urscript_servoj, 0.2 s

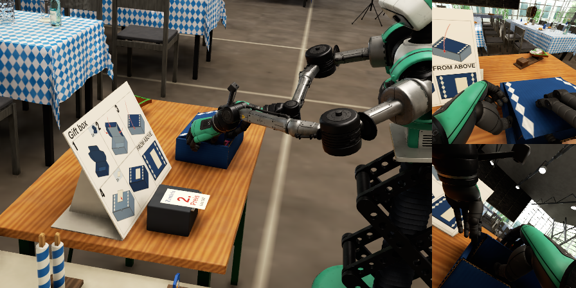R joints 81 14 -102 93 -7 -84 104, 595 50 110, 66 -3 -75, 75 -4 66, 41, tips 15 19 124, 21 74 126, 4 74 125, -13 72 122, -27 71 109. L joints 76 46 -80 83 78 -34 52, 638 122 91, -1 -62 -79, -100 -6 6, 29, tips 15 -25 124, 21 -69 125, 4 -69 125, -13 -70 122, -27 -72 110. Torso joints 233. Base. Camera 337 1753 811, 15 -90 -40, -98 -19 8
servoj([1.4121, 0.2465, -1.7843, 1.6308, -0.1263, -1.4597, 1.8153]) # right
rq_move(147) # right
set_thumb([0.015, 0.019, 0.124]) # right
set_index([0.021, 0.074, 0.126]) # right
set_middle([0.004, 0.074, 0.125]) # right
set_ring([-0.013, 0.072, 0.122]) # right
set_little([-0.027, 0.071, 0.109]) # right
servoj([1.3221, 0.8114, -1.3907, 1.4418, 1.3696, -0.5945, 0.9064]) # left
rq_move(177) # left
set_thumb([0.015, -0.025, 0.124]) # left
set_index([0.021, -0.069, 0.125]) # left
set_middle([0.004, -0.069, 0.125]) # left
set_ring([-0.013, -0.070, 0.122]) # left
set_little([-0.027, -0.072, 0.110]) # left
set_torso([0.233])
set_base([0.000, 0.000, 0.0000])

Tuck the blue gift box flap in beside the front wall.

servoj([1.4233, 0.2526, -1.7562, 1.6312, -0.0496, -1.4396, 1.7780]) # right
rq_move(148) # right
set_thumb([0.015, 0.018, 0.124]) # right
servoj([1.3157, 0.8048, -1.3965, 1.4368, 1.3592, -0.5854, 0.9070]) # left
rq_move(170) # left
set_thumb([0.007, -0.022, 0.124]) # left
set_index([0.022, -0.068, 0.124]) # left
set_little([-0.027, -0.071, 0.109]) # left
set_base([0.000, 0.000, -0.0001])
